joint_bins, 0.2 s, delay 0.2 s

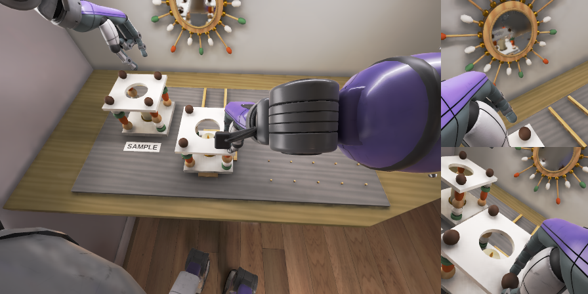R joints 111 25 -97 133 -134 72 -91, 355 79 158, -9 15 -98, 86 50 0, 10, tips 15 29 124, 15 63 125, 6 44 67, -10 41 60. L joints 80 93 -54 114 88 -50 38, 468 363 229, 5 -33 -94, -99 -14 0, 24, tips 15 -20 124, 15 -74 125, 6 -44 74, -10 -40 66. Torso joints 445. Base. Head 20 59. Camera 144 23 493, 48 18 -86, 34 -94 0

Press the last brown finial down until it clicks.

129 128 129 129 130 128 128 32 128 128 128 128 128 128 128 128 128 128 128 128 128 128 128 128 128 128 128 64 128 128 128 128 128 128 128 128 128 128 128 128 128 128 128 128 128 128
